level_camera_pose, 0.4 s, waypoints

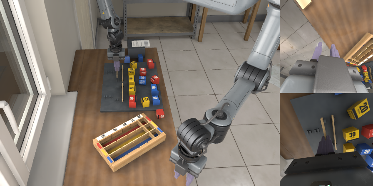R -119 885 1215, 0 100 0, 100 0 6, 3. L 149 742 439, 0 100 0, -78 0 63, 30. Base. Camera 946, 1 66 75, 100 -1 0
R470721554500600500600500506003 L537685360500600500422500563030 B500500500

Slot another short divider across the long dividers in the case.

R473709542500600500600500505000 L537685360499600499422500563030
